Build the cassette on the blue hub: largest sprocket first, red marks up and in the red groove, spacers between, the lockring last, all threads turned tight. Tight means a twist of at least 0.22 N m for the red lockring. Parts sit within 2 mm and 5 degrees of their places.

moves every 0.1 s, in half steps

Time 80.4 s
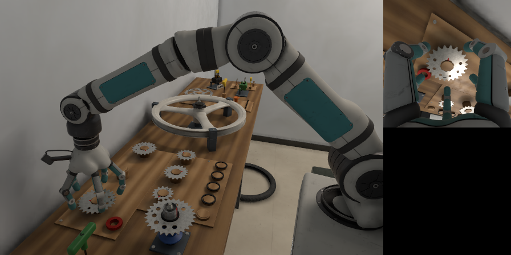C526 R441623398500600500566500576111t500436646i560481647m537551646r463551647l440480647e533519383

R504510502500502500500
R504522502
R504524502
R504518502
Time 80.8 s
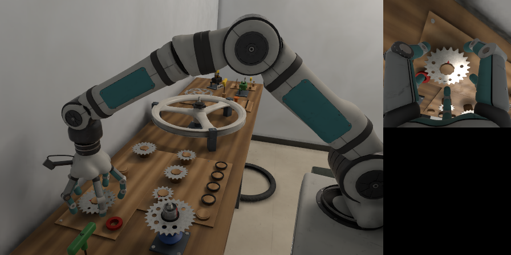C526 R441627398500600500566500575111t500436646i560481647m537551646r463551647l440480647e532520384

R504510502
hold
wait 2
Rt500505500i497501500m497497500r502497500l503501500
Rt500506500i495501500m496495500r503496500l505501500
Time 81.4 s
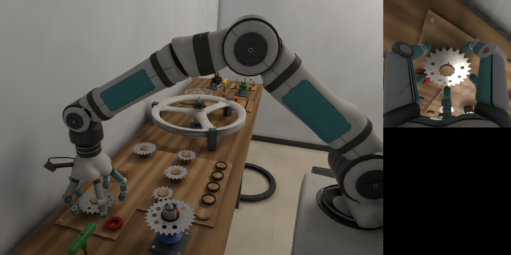C526 R441628398500600500566500575107t500439646i559481647m536550646r464550647l441481647e532520384

Rt500506500r503496500
Rt500505500i495502500m497496500r503496500l505502500
Rt500501500i498501500r501498500l502501500
Rt500503500i495502500m497496500r503496500l505502500
hold
Rt500504500m497496500
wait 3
R503496500
